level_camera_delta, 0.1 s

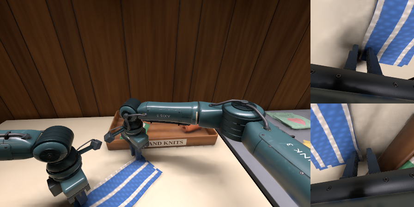R -77 415 346, 0 100 0, -71 0 70, 20. L -220 415 200, 0 100 -1, 72 -1 -69, 19. Base. Camera 1211, 0 47 88, 100 0 0

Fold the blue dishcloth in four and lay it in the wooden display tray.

R501499499 L500498499500500500499 B500500500
